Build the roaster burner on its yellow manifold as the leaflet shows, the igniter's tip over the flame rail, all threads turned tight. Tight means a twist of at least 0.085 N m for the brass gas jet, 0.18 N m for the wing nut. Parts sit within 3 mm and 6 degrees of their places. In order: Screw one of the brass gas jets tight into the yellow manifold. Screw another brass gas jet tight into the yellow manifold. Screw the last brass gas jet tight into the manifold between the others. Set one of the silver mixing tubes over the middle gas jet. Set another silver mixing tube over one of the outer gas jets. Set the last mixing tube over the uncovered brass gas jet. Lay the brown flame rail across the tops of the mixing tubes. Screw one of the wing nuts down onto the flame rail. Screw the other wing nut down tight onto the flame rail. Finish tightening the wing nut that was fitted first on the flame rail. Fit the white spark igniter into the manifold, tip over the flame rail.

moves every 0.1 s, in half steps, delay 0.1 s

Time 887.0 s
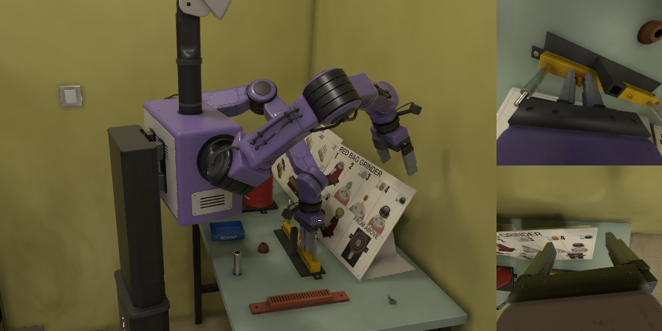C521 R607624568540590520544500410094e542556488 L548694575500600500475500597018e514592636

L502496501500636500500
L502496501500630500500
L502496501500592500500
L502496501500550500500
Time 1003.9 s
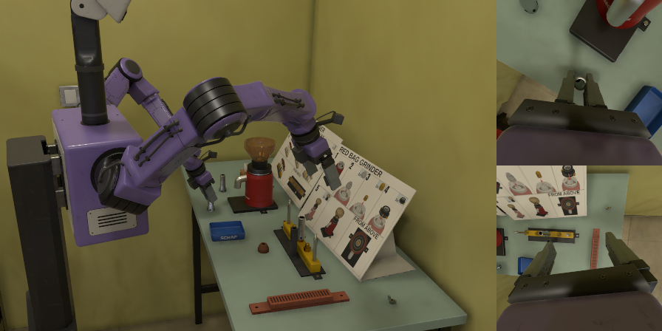C521 R552624543540590519544500410094e487557462 L471693661535591525559499419021e399581666

L549456453502514501500e542464478
L573460429502518501500e571468471
L589466415502520501500e588474463
L598470409500520500500e590482460
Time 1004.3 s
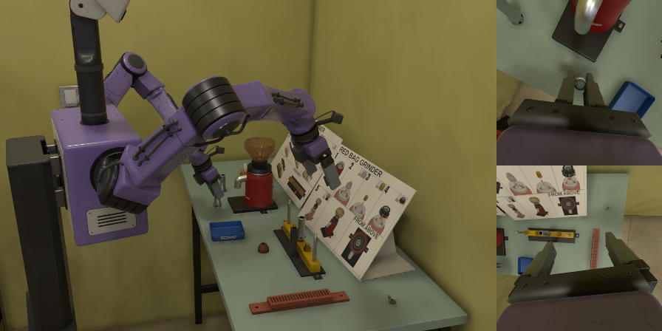C521 R551624543540590519544500410094e487557462 L481686652536591522551501414021e408576662

L601472409498520499500e588486456
L601470409498522499500
L601470409498522499500
L601470409498522499500
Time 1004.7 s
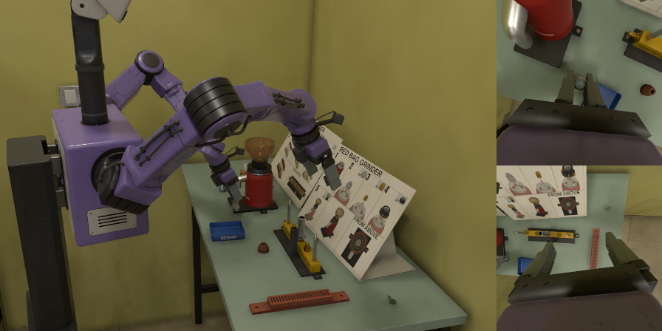C521 R552624543540590519544500410094e487557462 L498682636538591517540501408021e423574654

L599472408498520499500
L601472409498522499500
L601472409498522499500
L605474417500524500500
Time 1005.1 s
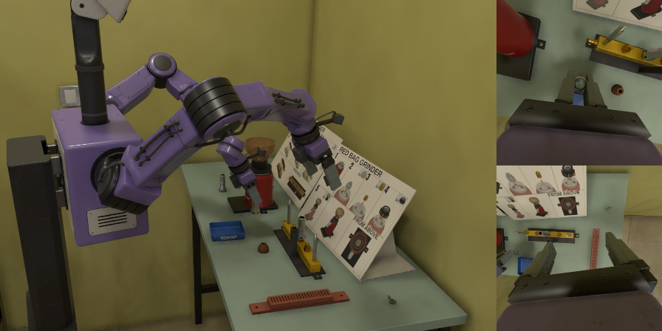C521 R552624543540590519544500410094e487557462 L515677620540591512529500404021e435575645

L609476424501524498500
L611480435499524497500
L605486448499522497500
L588494463499520497500
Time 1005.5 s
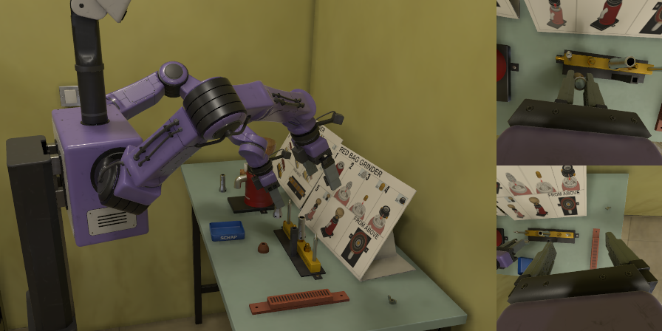C521 R552624543540590520544500410094e487557462 L533674608541591506515500401021e445582636

L565502476501518498500
L541506489501512498500
hold
L508502503499502497500
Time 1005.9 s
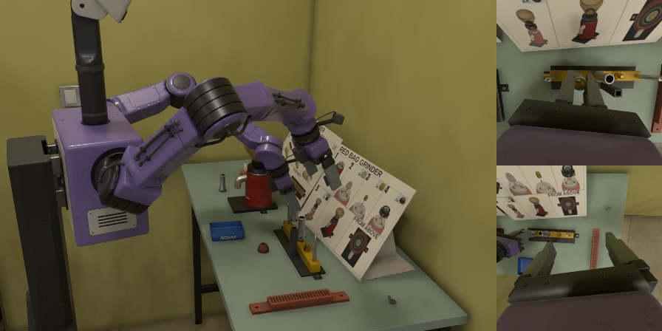C521 R552624543540590520544500410094e487557462 L542675604542591503507500400021e450588632

L501500503
hold
L499498502
hold
hold
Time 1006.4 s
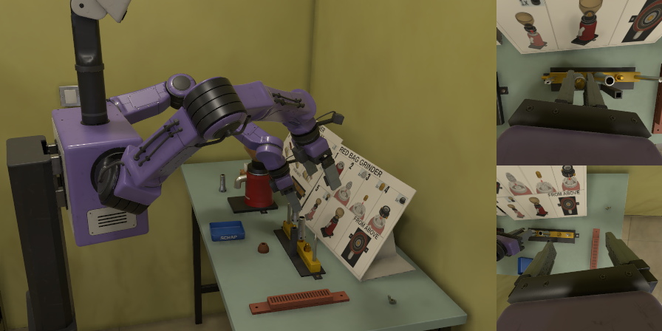C521 R552624543540590520544500410094e487557462 L543675605543590502507500400021e450588633

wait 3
L500508500502500501500
L498518499
L498528499
L498530499
L500526500
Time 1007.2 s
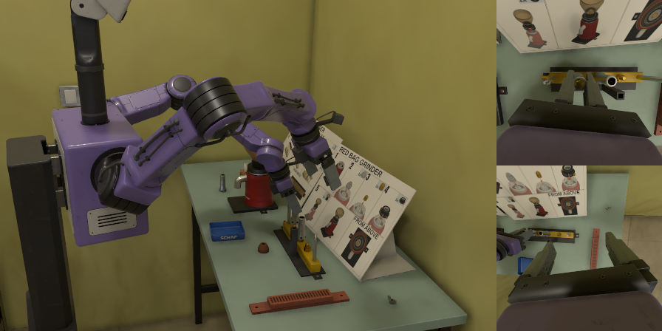C521 R552624543540590520544500410094e487557462 L543677605542591503507500400021e450589632

L498522499
L500516500
L500512500
hold
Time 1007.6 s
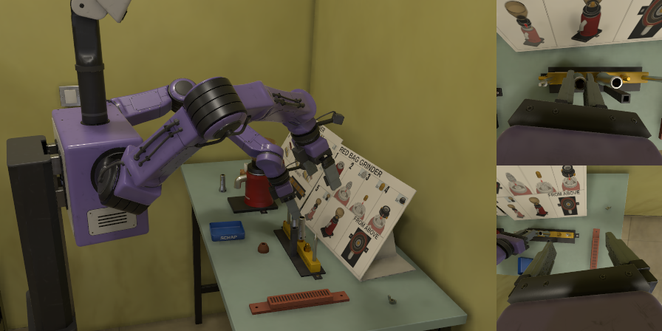C521 R552624543540590520544500410094e487557462 L542682605542591503507500400021e451592631

hold
hold
L499500502500500500513
hold
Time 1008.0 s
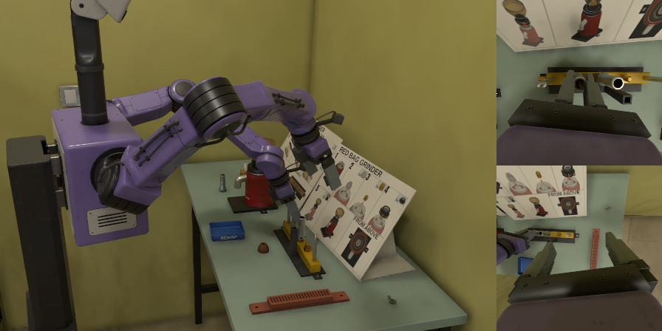C521 R552624543540590520544500410094e487557462 L543682605542591503507500400033e451592631

hold
hold
L496492499
L489478498
L482462498
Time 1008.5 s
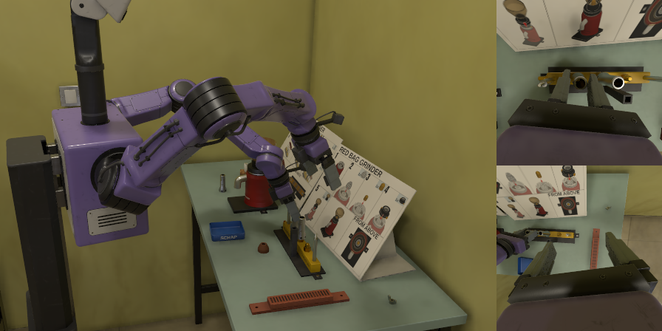C521 R552624543540590520544500410094e487557462 L542681605542591503507500400034e451591632

L475450498
L475448498e479452510
L477452499
L484466499
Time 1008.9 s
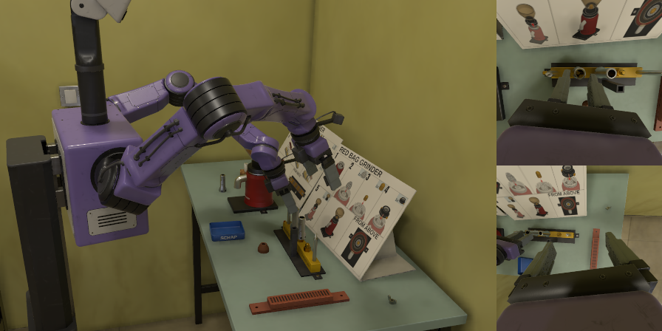C521 R551624543540590520545500410094e487557462 L538673604543590503507500400034e448584634

hold
hold
hold
L500500500
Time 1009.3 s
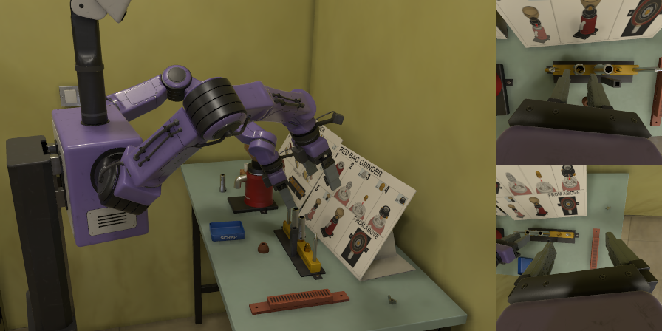C521 R552624543540590520544500410094e487557462 L537671604542591503507500400034e447582634

hold
L488498511500496500516
L470494530498488499500
L446490558498478499500
L428488581497470498500
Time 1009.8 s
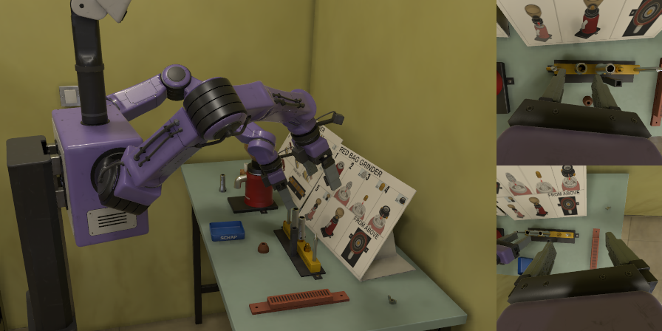C521 R552624543540590520545500410094e487557462 L534670607542590504510500401050e443579637

L416488595497466498500
L410490604494464498500
L413496607494464498500
L415502611496464499500
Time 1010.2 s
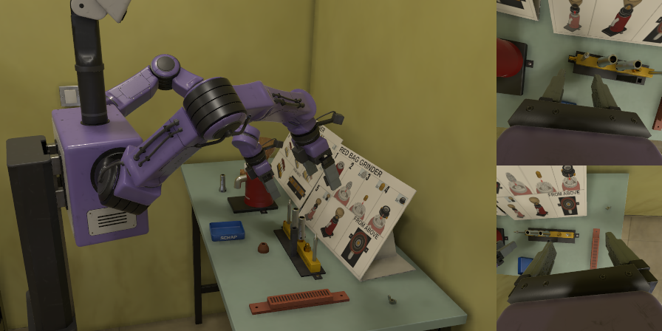C521 R551624543540590520545500410094e487557462 L521668623543590510529497404050e431573647

L418506614496464499500e424486548
L419508616497464501500
L420510617497464501500
L422512619497464501500
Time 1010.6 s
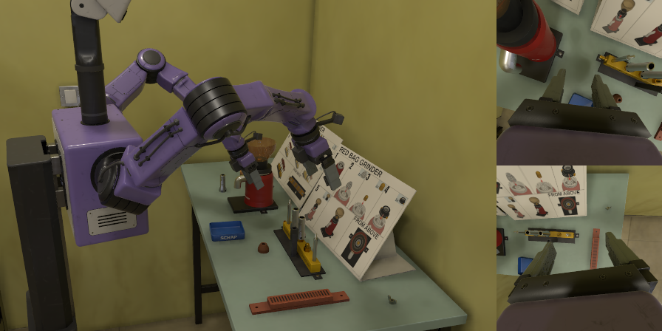C521 R552624543540590520545500410094e487557462 L507669642541590516548494413050e418572656

L424514620497464501500
L424512623498464503500
L426514624499464504500
L429514623499462504500
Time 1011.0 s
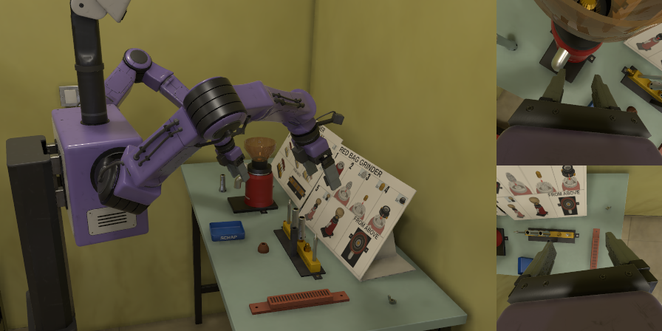C521 R552624543540590520545500410094e487557462 L494671662536590523565493425050e405574662

L432516625502460504500e458512515
L436520626504458505500
L442524620505460506500
L453530608507462507500
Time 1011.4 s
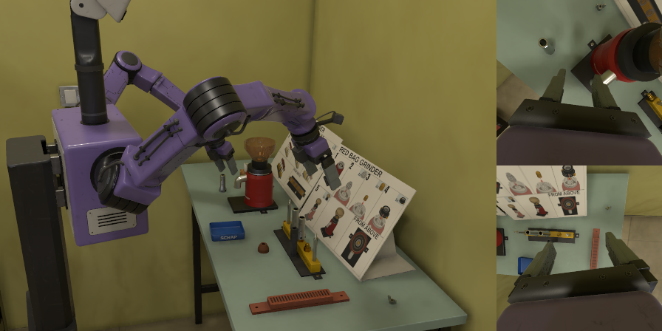C521 R551624543540590520545500410094e487556462 L483674683528591531581495442050e399576665

L465532587507468507500
L481532564507474504500
L491526538505484503500
L498516518
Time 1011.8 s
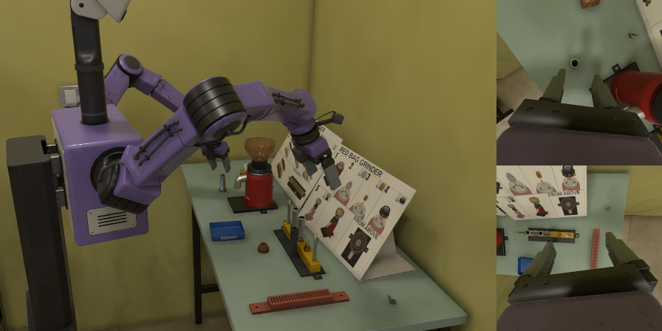C521 R552624543540590520544500410094e487556462 L477680698518591538590499457050e402580665

hold
hold
hold
hold
hold
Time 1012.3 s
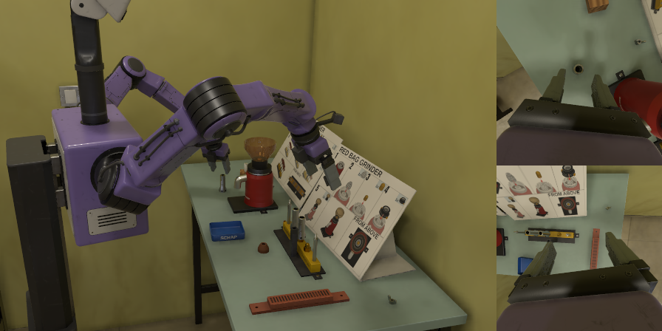C521 R552624543540590520544500410094e487556462 L477681699517590539591500459050e403580665

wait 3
L499514504
L500530510498498499500
L503546517
L507552522
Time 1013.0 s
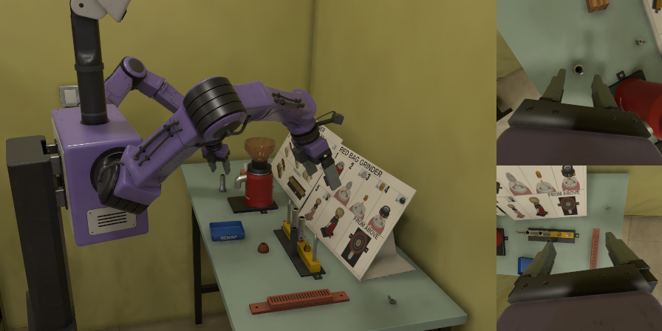C521 R551624543540590520544500410094e487556462 L477684700517591539591500459050e404582666

L508550520
L506542519
L505532513
L505522511
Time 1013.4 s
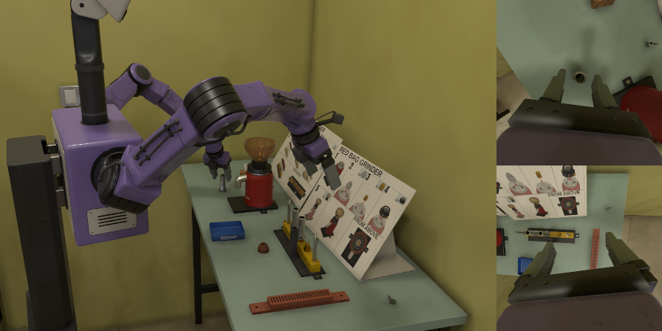C521 R552624543540590520544500410094e487556462 L479692704517591538592500460050e408588666

hold
L501506503
L500502500
hold
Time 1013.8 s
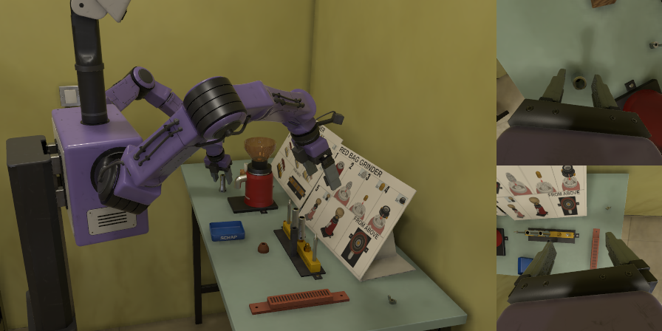C521 R552624543540590520544500410094e487556462 L479694705517591538592500460050e409589666

hold
L500500500500500500460
L500500500500500500460
L500500500500500500461
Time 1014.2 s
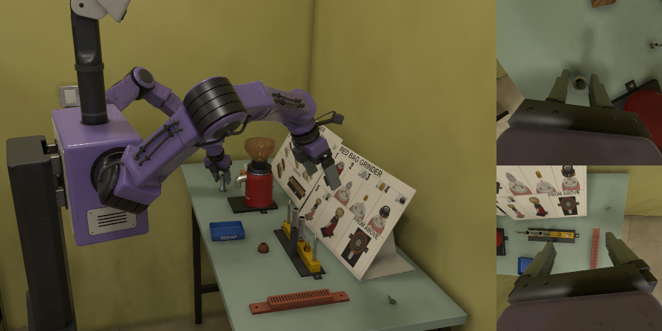C521 R552624543540590520544500410094e487556462 L479694705517591539592500460020e409589666

hold
L498498499500502500500
L499482494500504500500
L500462486499508502500
L500442457499514502500
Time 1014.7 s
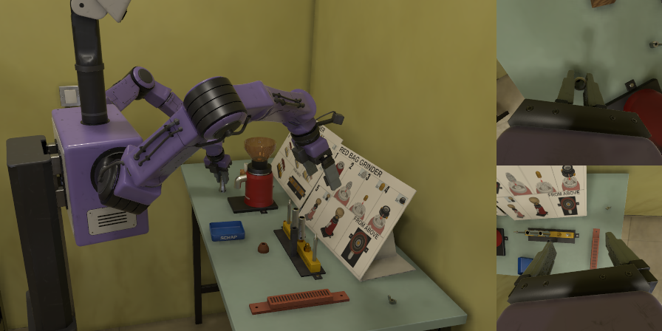C521 R552624543540590519544500410094e487557462 L479693704518591538591500459021e408587666

L500436425496522502500
L501440395496526502500
L504446380496530502500e480448484
L512454373498530503500e494452481
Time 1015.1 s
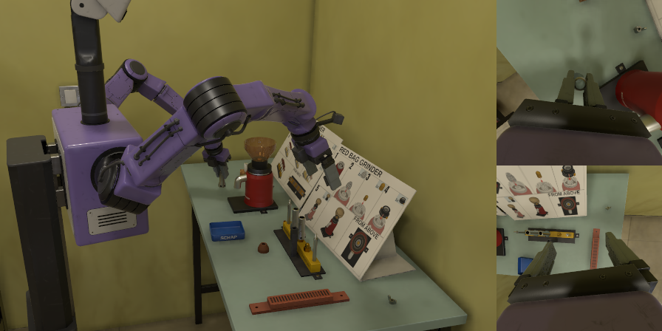C521 R551624543540590520544500410094e487557462 L479683692521591534585500448021e402579665

L518458370499530502500e505456479
L528462369499530502500
L536464369500530500500
L548466373500530500500
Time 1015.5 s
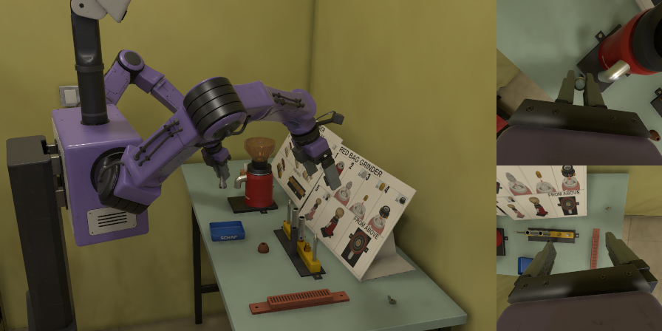C521 R552624543540590519544500410094e487557462 L482676670526592530575500434021e404572662

L558470375500530500500
L568472379500530500500
L573474382500530500500
L579472387499528497500
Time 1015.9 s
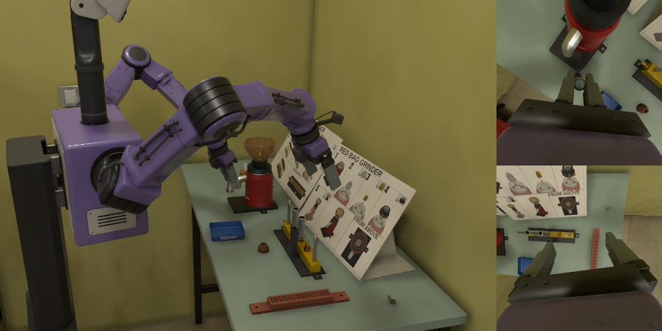C521 R552624543540590519544500410094e487557462 L492671649531592526562501422021e414569656

L582472389499528497500
L584472390499528494500e569494452
L582472389499528494500
L582470389497528493500
